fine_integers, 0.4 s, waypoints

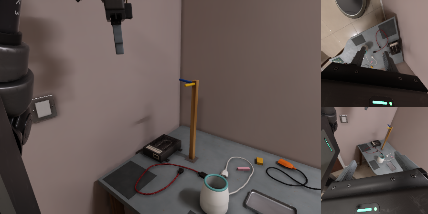R 371 -110 1407, 13 91 -40, 91 5 42, 110. L 330 448 1397, 3 2 -100, 13 99 2, 51. Base. Camera 244 -111 1427, 33 88 -36, 93 -36 -2
37103,-10953,140742,-13235,-18490,-13269,11000,33017,44788,139749,2002,31068,300,5118,0,0,0

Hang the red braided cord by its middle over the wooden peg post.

37177,-10928,140725,-13235,-18488,-13262,11000,38573,51110,131196,8840,28942,2002,2958,3,0,1
